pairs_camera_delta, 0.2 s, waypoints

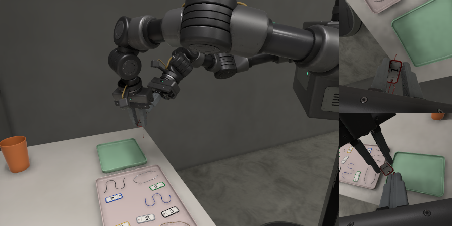R -74 -16 817, -55 77 -31, -71 -24 66, 0. L -97 28 769, 12 78 61, -95 -10 31, 22. Camera 441, -2 -94 -35

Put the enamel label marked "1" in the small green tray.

R: grip=+1 | L: grip=-3
